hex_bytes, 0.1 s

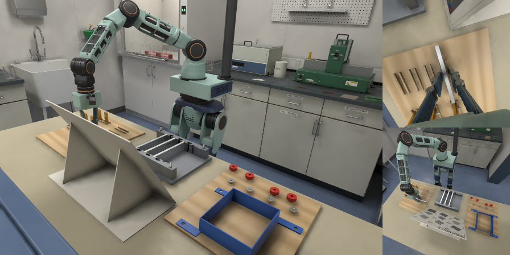R -408 473 992, 0 100 0, -64 0 -76, 24. Base. Camera 521, 1 40 92, 100 -3 0

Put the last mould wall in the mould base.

7FF803809800800800D44800800800
